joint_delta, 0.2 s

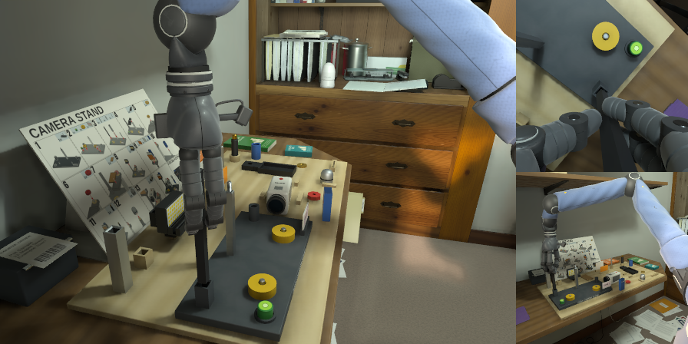R joints -25 138 26 102 -67 41 57, 714 -454 188, 2 7 -100, 23 97 7, 2, tips 0 -12 176, 15 9 178, -15 16 178. Torso joints 413. Base. Camera 913 -4 461, -51 -77 -39, -83 56 0

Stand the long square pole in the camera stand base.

R499498501503501497511498t500511495i500492496m500489496 B500500500
